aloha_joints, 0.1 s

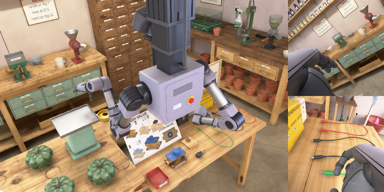R joints -50 10 116 -34 -64 137, 153 -412 855, 41 0 -91, -27 -96 -12, 13, tips 16 27 109, 23 66 109, 5 43 74, -11 40 66, -27 38 60. L joints 23 3 132 -9 -98 8, 518 315 1221, 35 7 -93, -91 -22 -36, 96, tips 15 12 123, 26 -105 124, 5 -106 125, -16 -106 122, -40 -102 103. Torso joints 576. Base. Camera -861 670 2066, 72 -42 -55, -54 -84 -8
[0.398, 0.048, 2.300, -0.153, -1.702, 0.143, 1.00, 0.015, 0.012, 0.123, 0.026, -0.105, 0.124, 0.005, -0.106, 0.125, -0.016, -0.106, 0.122, -0.040, -0.102, 0.103, -0.873, 0.166, 2.024, -0.593, -1.119, 2.397, 0.13, 0.016, 0.027, 0.109, 0.023, 0.066, 0.109, 0.005, 0.043, 0.074, -0.011, 0.040, 0.066, -0.027, 0.038, 0.060, 0.576, 0.000, 0.000, 0.000]

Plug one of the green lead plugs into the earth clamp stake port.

[0.398, 0.046, 2.300, -0.154, -1.701, 0.142, 1.00, 0.015, 0.012, 0.123, 0.026, -0.105, 0.124, 0.005, -0.106, 0.125, -0.016, -0.106, 0.122, -0.040, -0.102, 0.103, -0.887, 0.073, 1.955, -0.686, -1.061, 2.428, 0.13, 0.016, 0.027, 0.109, 0.023, 0.066, 0.110, 0.005, 0.043, 0.074, -0.011, 0.040, 0.066, -0.027, 0.038, 0.060, 0.576, 0.000, 0.000, 0.000]
